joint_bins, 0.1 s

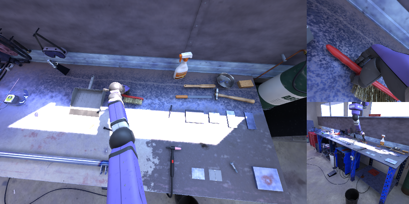R joints -27 45 33 13 -56 20, 600 284 902, -26 10 -96, 96 -5 -26, 34, tips 15 23 122, 21 71 123, 4 71 123, -13 72 119, -28 73 108. Torso joints 429. Base. Head 5 69. Camera 256 5 1686, 36 3 -93, 8 -100 0

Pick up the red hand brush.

128 128 128 128 128 128 72 128 129 128 128 126 128 128 127 128 128 127 128 128 126 128 128 128 128 128 128 128
